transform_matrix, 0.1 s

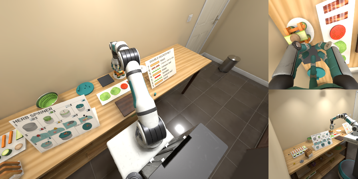R 734 -178 1007, 3 1 -100, -30 95 0, 29, tips 0 -23 147, 21 -7 146, 13 18 146, -13 18 146, -21 -7 146. Base. Camera 4 141 1662, 50 -36 -79, -59 -81 0
matrix: -0.954 -0.300 0.030 0.734 -0.300 0.954 0.006 -0.178 -0.030 -0.003 -1.000 1.007; gripper: 0.029; thumb: 0.000 -0.023 0.147; index: 0.021 -0.007 0.146; middle: 0.013 0.018 0.146; ring: -0.013 0.018 0.146; little: -0.021 -0.007 0.146
base: 0.000 0.000 0.000

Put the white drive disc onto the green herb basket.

matrix: -0.954 -0.300 0.029 0.735 -0.300 0.954 0.006 -0.178 -0.030 -0.003 -1.000 1.007; thumb: 0.000 -0.022 0.146
base: -0.002 -0.056 0.002
